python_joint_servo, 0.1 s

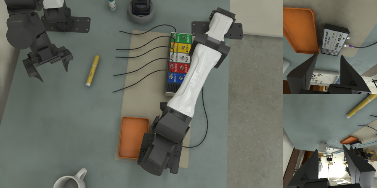R joints 8 -27 122 46 81 -25, 331 -254 163, 59 24 -77, -54 83 -15, 75. L joints 24 57 36 72 93 13, 529 87 53, 28 -6 -96, 18 98 -1, 69. Camera 614 36 929, -29 -2 -96, -5 100 -1
right.servo_j([0.134, -0.464, 2.126, 0.799, 1.407, -0.438])
right.gripper.move(0.075)
left.servo_j([0.425, 0.990, 0.621, 1.248, 1.626, 0.235])
left.gripper.move(0.069)

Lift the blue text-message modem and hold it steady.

left.servo_j([0.422, 0.990, 0.647, 1.216, 1.626, 0.234])
left.gripper.move(0.062)
